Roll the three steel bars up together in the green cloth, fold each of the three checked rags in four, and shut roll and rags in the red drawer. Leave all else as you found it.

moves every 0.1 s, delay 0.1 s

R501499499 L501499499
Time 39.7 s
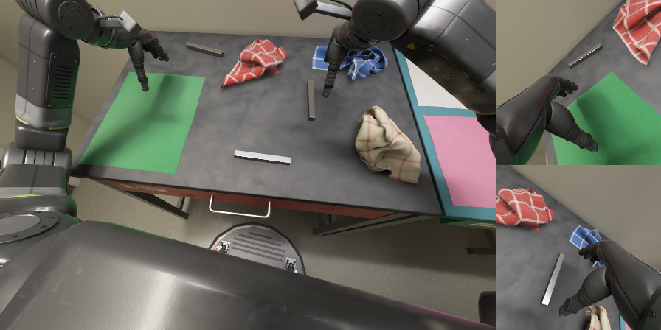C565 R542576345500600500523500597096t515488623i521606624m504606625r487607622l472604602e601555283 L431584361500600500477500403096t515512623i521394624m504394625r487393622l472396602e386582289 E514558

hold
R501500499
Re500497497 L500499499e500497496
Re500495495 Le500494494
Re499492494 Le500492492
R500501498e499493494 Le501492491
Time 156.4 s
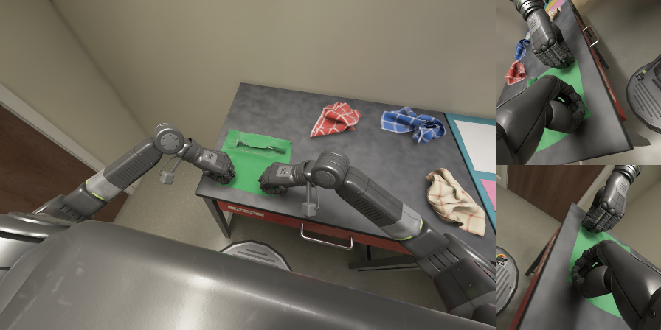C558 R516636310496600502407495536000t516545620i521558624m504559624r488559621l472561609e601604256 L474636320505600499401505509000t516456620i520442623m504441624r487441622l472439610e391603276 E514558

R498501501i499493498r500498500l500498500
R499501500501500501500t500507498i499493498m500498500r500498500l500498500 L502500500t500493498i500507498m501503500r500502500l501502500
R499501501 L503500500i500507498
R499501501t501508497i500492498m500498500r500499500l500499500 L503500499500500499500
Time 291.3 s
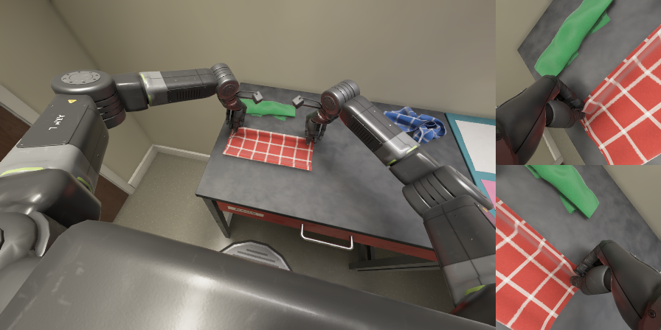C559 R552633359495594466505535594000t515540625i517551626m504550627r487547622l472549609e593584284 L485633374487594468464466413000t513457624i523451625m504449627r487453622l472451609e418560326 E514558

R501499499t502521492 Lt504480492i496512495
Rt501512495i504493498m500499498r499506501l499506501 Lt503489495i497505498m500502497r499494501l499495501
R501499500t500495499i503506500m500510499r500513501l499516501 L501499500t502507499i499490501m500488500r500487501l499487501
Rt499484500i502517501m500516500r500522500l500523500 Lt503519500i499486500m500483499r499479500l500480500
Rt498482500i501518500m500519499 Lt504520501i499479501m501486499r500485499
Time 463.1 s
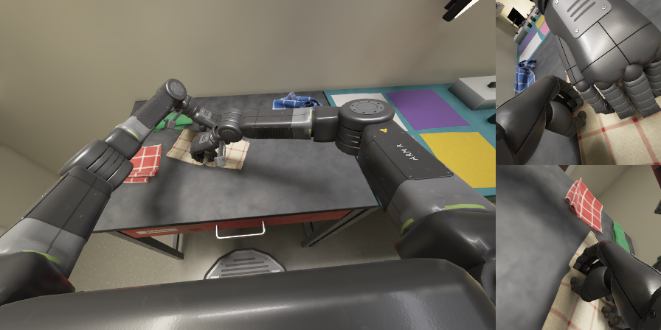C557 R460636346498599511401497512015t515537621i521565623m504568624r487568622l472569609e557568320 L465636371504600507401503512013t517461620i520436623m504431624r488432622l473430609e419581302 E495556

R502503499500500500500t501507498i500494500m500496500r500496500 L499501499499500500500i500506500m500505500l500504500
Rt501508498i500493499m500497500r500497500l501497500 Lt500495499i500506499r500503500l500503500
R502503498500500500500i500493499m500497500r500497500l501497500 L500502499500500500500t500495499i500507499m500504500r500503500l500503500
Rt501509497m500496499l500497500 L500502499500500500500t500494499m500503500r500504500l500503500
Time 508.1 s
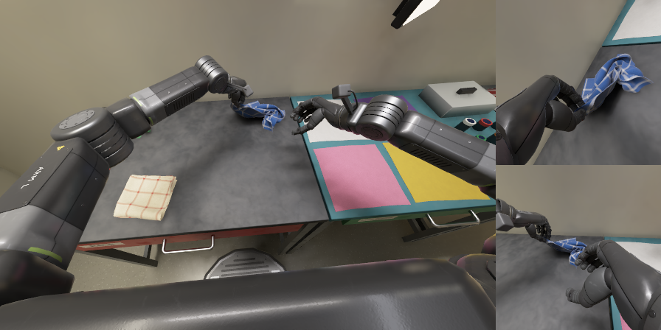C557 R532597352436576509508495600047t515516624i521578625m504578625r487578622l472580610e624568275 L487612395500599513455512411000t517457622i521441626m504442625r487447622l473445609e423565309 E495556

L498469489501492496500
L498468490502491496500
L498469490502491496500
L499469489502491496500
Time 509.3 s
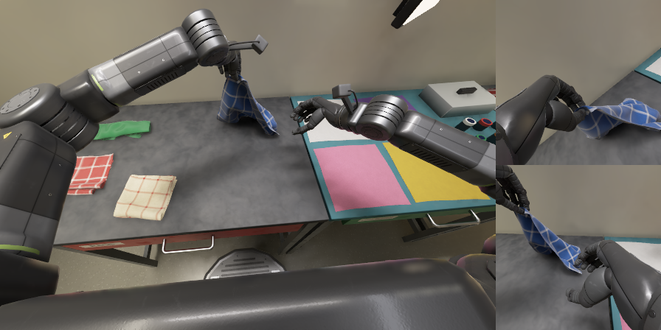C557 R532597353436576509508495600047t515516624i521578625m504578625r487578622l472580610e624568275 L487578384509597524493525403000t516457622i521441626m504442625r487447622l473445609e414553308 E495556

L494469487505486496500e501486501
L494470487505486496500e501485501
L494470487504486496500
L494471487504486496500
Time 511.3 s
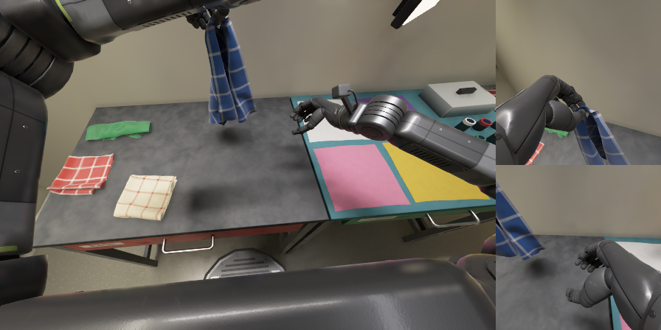C557 R532597353436576509508495600047t515516624i521578625m504578625r487578622l472580610e623568275 L479537369494584554570542442000t516457622i521441626m504442625r487447622l473445609e425523308 E495556

hold
hold
hold
hold
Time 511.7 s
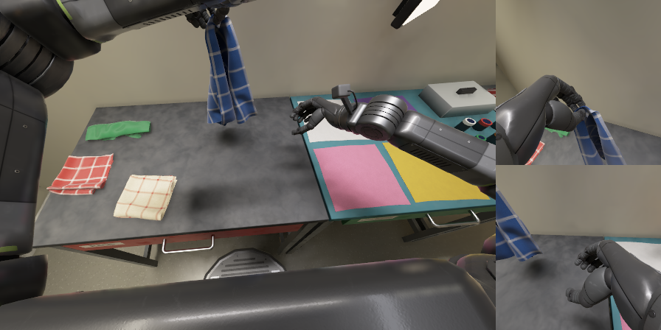C557 R532597353436576509508495600047t515516624i521578625m504578625r487578622l472580610e623568275 L479537369494584554570542442000t516457622i521441626m504442625r487447622l473445609e425523308 E495556

hold
hold
hold
hold
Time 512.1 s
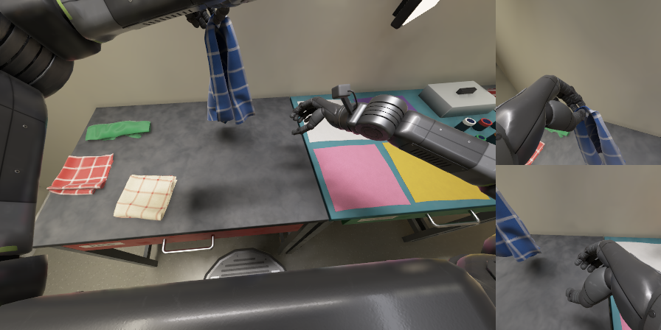C557 R532597353436576509508495600047t515516624i521578625m504578625r487578622l472580610e623568275 L479537369494584554570542442000t516457622i521441626m504442625r487447622l473445609e425523308 E495556

hold
hold
hold
hold
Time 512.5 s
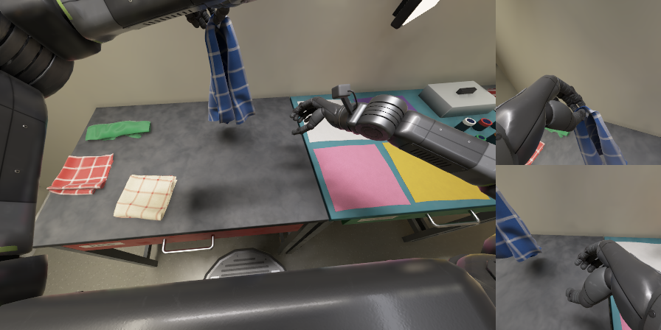C557 R532597353436576509508495600047t515516624i521578625m504578625r487578622l472580610e623568275 L479537369494584554570542442000t516457622i521441626m504442625r487447622l473445609e425523308 E495556

hold
hold
hold
hold
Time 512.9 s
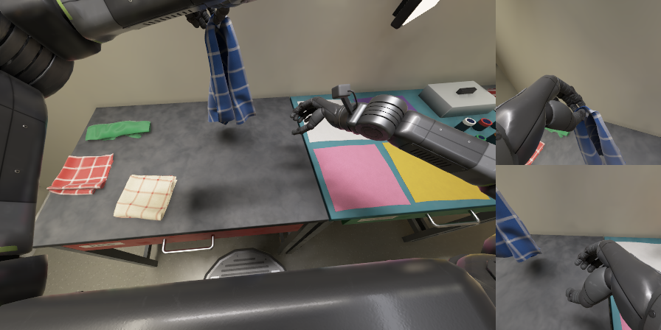C557 R532597353436576509508495600047t515516624i521578625m504578625r487578622l472580610e623568275 L479537369494584554570542442000t516457622i521441626m504442625r487447622l473445609e425523308 E495556

hold
hold
hold
hold
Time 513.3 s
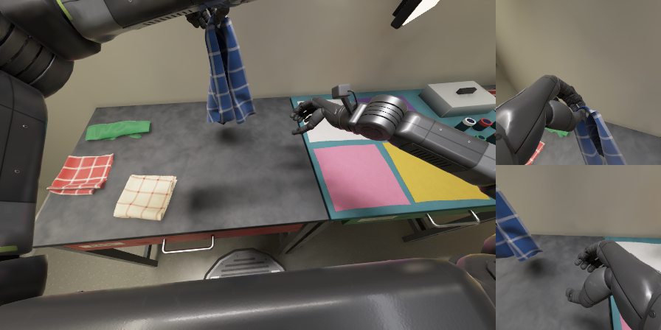C557 R532597353436576509508495600047t515516624i521578625m504578625r487578622l472580610e623568275 L479537369494584554570542442000t516457622i521441626m504442625r487447622l473445609e425523308 E495556

hold
hold
hold
hold
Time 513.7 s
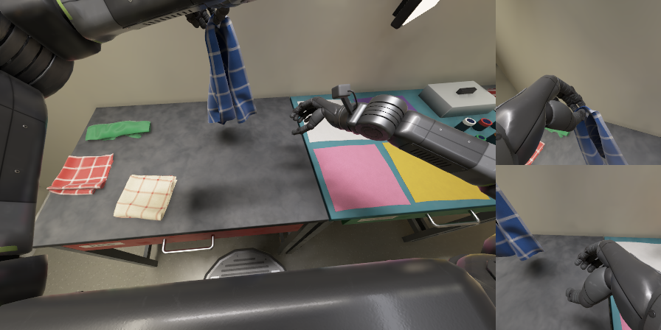C557 R532597353436576509508495600047t515516624i521578625m504578625r487578622l472580610e623568275 L479537369494584554570542442000t516457622i521441626m504442625r487447622l473445609e425523308 E495556

hold
hold
hold
hold
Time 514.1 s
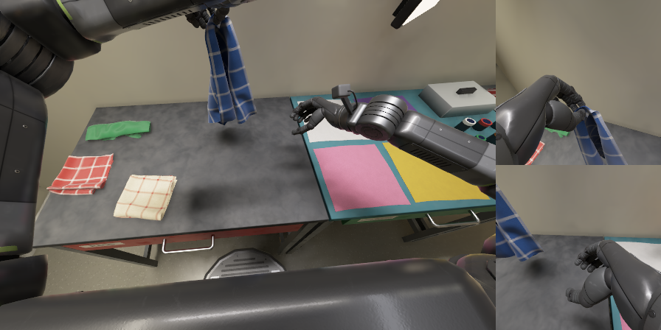C557 R532597353436576509508495600047t515516624i521578625m504578625r487578622l472580610e623568275 L479537369494584554570542442000t516457622i521441626m504442625r487447622l473445609e425523308 E495556

hold
hold
hold
hold
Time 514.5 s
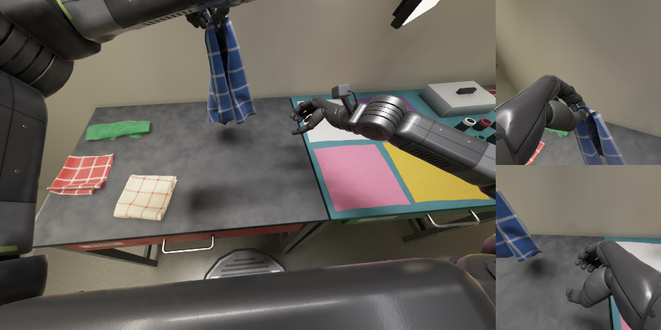C557 R532597353436576509508495600047t515516624i521578625m504578625r487578622l472580610e623568275 L479537369494584554570542442000t516457622i521441626m504442625r487447622l473445609e425523308 E495556

hold
hold
hold
hold
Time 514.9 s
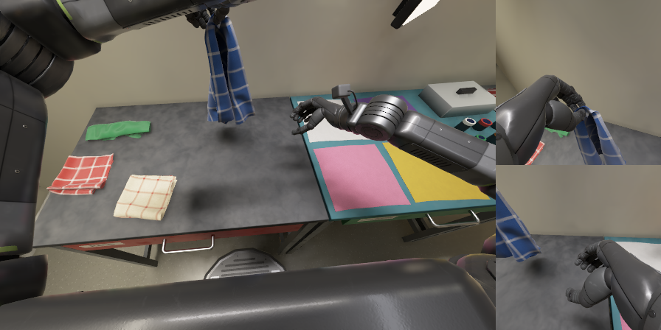C557 R532597353436576509508495600047t515516624i521578625m504578625r487578622l472580610e623568275 L479537369494584554570542442000t516457622i521441626m504442625r487447622l473445609e425523308 E495556

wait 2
R496499507500498502500t500501500i500499500m500499500r500499500
R493499515499496504500t500504500l500498500
R489499525498493507500t501508500i500496500m500498500
R486500529498492508500t500501500i500499500m500499500r500499500l500499500
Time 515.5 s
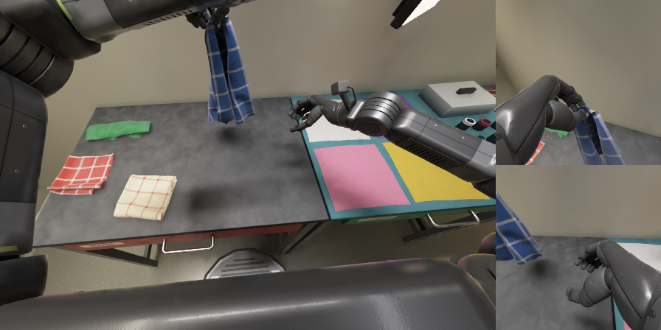C557 R531597356433574507505496600044t515518624i521577625m504577625r487577622l472579610e622569277 L479537369494584554570542442000t516457622i521441626m504442625r487447622l473445609e425523308 E495556

R483500530498491509500t500498500
R482500527498491509500
R481499523498491510500e482507522
R480499519499491510500
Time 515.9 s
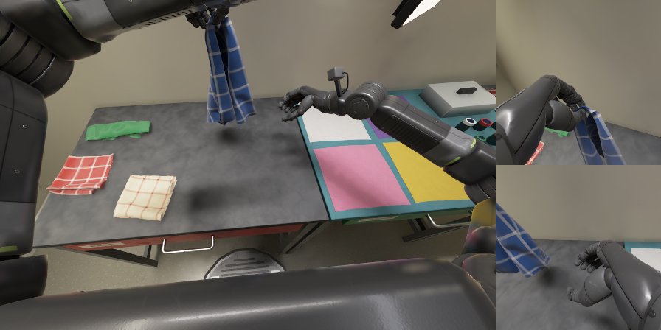C557 R524597367425566495493499600043t515518624i521576625m504576625r487577622l472579610e616572285 L479537369494584554570542442000t516457622i521441626m504442625r487447622l473445609e425523308 E495556

R479499515499491510500
R478499510499491509500
R477500506498493508500
R475500502498494507500
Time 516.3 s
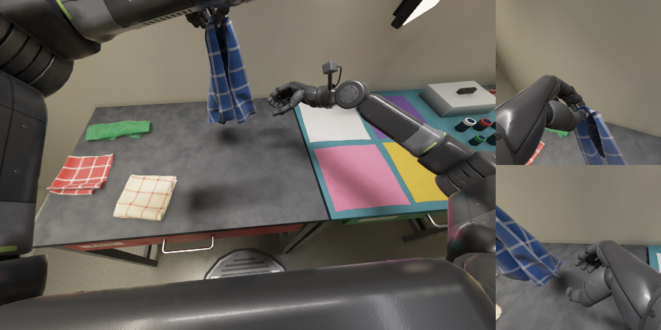C557 R517597372418556485481500598043t515518624i521576625m504576625r487577622l472579610e609577292 L479537368494584554570542442000t516457622i521441626m504442625r487447622l473445609e425523308 E495556

R474501498499496505500
R473501496499497504500
R474502494500497503500
R475503493499498503500
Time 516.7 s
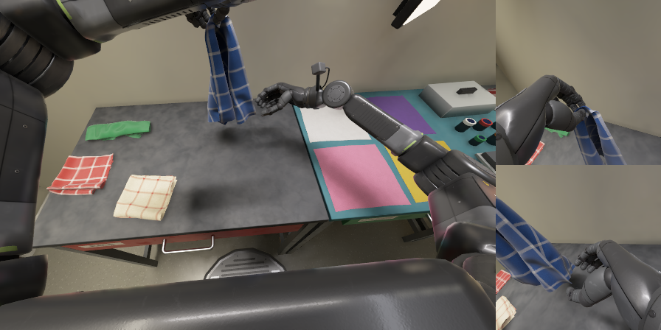C557 R507597371416550479476500597043t515518624i521576625m504576625r487577622l472579610e602581296 L479537368494584554570542442000t516457622i521441626m504442625r487447622l473445609e425523308 E495556

R479502493500498503500
R484501493
R491500495500499501500
hold
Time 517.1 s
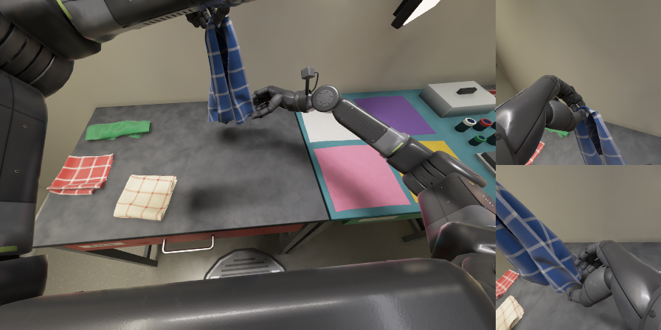C557 R500598369415547477474500596043t515518624i521576625m504576625r487577622l472579610e599584297 L479537368494584554570542442000t516457622i521441626m504442625r487447622l473445609e425523308 E495556

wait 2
Rt500502500i500498500m500497500r500497500l500498500
Rt500504500i500495500m500495500r500495500l500496500
Rr500495500
Rt500504500i500496500m500495500r500494500l500496500
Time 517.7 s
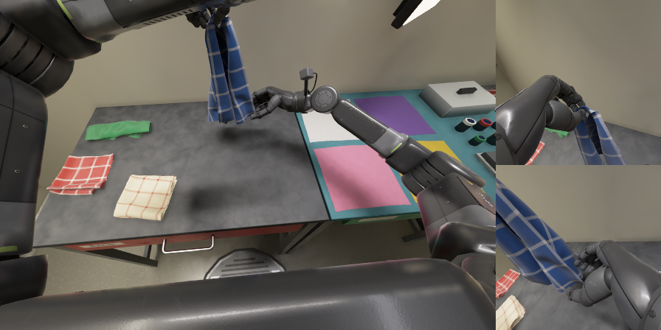C557 R500599369415547476473500596040t515519624i521574625m504574625r487574622l472577610e598584297 L479537368494584554570542442000t516457622i521441626m504442625r487447622l473445609e425523308 E495556

Rt500503500i500496500m500495500r500494500l500496500
Rt500503500i500496500m500495500r500494500l500496500
Rt500503500i500496500m500495500r500494500l500495500
Rt500503500i500496500m500495500r500494500l500495500
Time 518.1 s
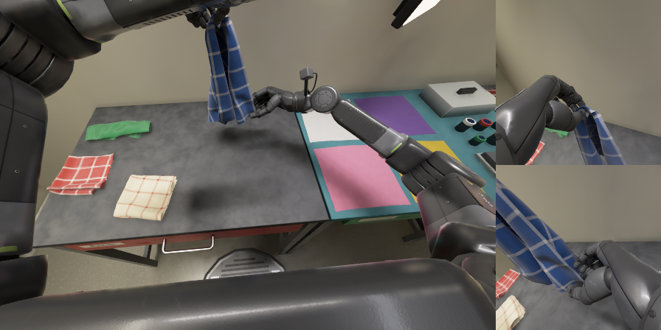C557 R500599369415547476473500596030t515524624i521569625m504568625r487567622l472572610e598584298 L479537368494584554570542442000t516457622i521441626m504442625r487447622l473445609e425523308 E495556

Rt500504500i500496500m500495500r500494500l500494500
Ri500496500m500495500r500494500l500494500
Rt500504500i500496500m500495500r500494500l501494500
Rt500504500i500496500m500495500r500494500l501494500
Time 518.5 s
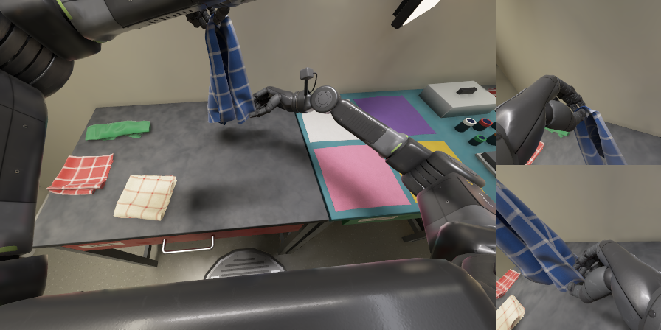C557 R500599369415547476473500596021t515527624i521564625m504561625r487560622l472565610e598584298 L479537368494584554570542442000t516457622i521441626m504442625r487447622l473445609e425523308 E495556

Rt500504500i500495500m500495500r500494500l500494500
Rt500504500i500495500m500495500r500495500l500494500
Rt500504500i500495500m500495500l500494500
Rt500504500i500495500m500495500l500495500
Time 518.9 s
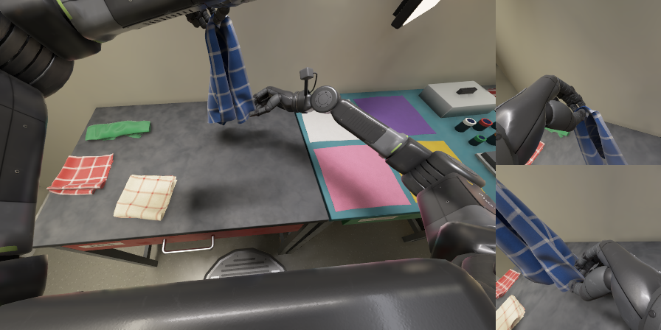C557 R500599369415547476473500596010t515532624i521558625m504555625r487553622l472558610e598584298 L479537368494584554570542442000t516457622i521441626m504442625r487447622l473445609e425523308 E495556

Rt499504500i500495500
Rt499505500i500495500r500499500
Rt500505500i500495500m500495500r500496500l500496500
Rt500505500i500494499
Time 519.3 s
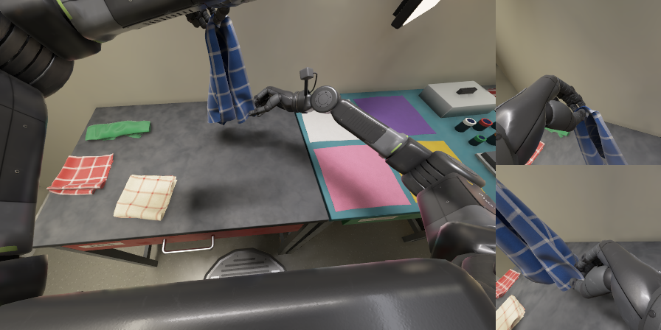C557 R500599369415547476473500596000t515537624i521553626m504551625r487551622l472553610e598584298 L479537368494584554570542442000t516457622i521441626m504442625r487447622l473445609e425523308 E495556

Rt500506500
Rt500507499
Rt500507498m500498499
Rt501512496i499492497m500496498
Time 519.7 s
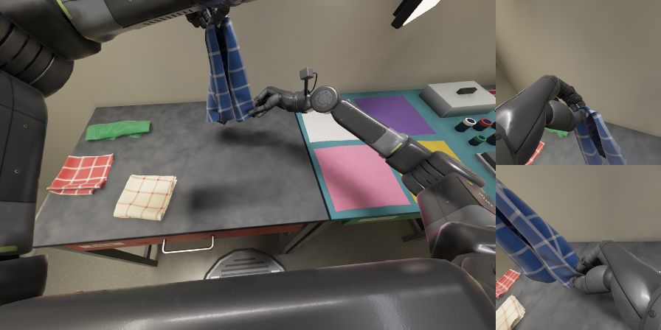C557 R500599369415547476473500596000t515538626i521551626m504548626r487547622l472549610e598584298 L479537368494584554570542442000t516457622i521441626m504442625r487447622l473445609e425523308 E495556

Rt501517494i499489496m501495497
Rt501518493
hold
Ri498490496
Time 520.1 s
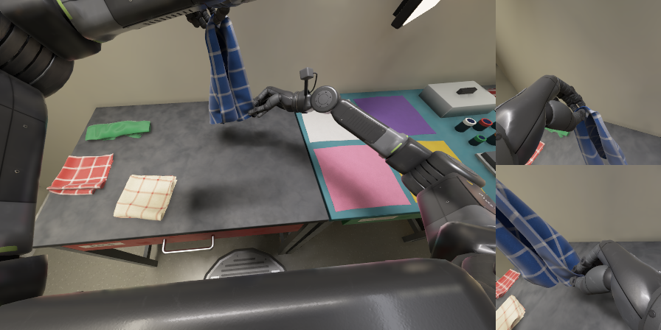C557 R500599369415547476473500596000t516538625i522550625m505547626r487547622l472549610e598584298 L479537368494584554570542442000t516457622i521441626m504442625r487447622l473445609e425523308 E495556

hold
hold
hold
Rt501518494
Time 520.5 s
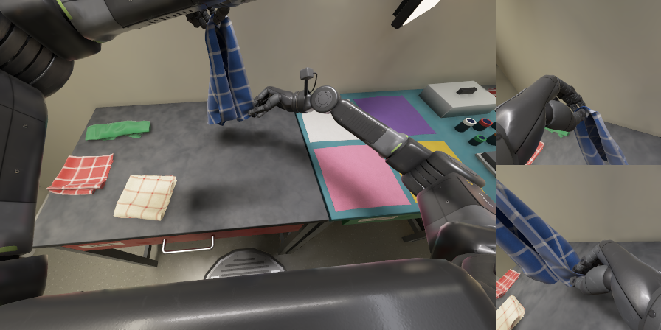C557 R500599369415547476473500596000t516539625i522550625m505547625r487547622l472549610e598584298 L479537368494584554570542442000t516457622i521441626m504442625r487447622l473445609e425523308 E495556

hold
hold
hold
hold
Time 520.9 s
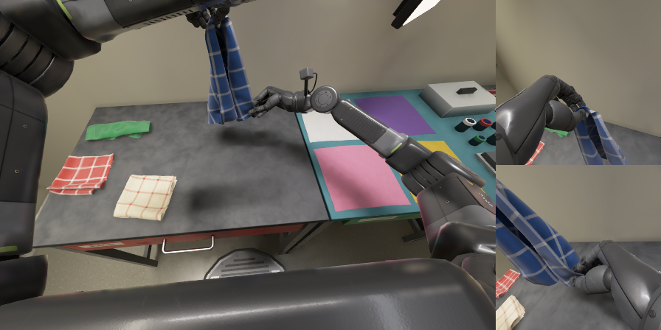C557 R500599369415547476473500596000t516539625i522550626m505547626r487547622l472549610e598584298 L479537368494584554570542442000t516457622i521441626m504442625r487447622l473445609e425523308 E495556

hold
hold
hold
hold
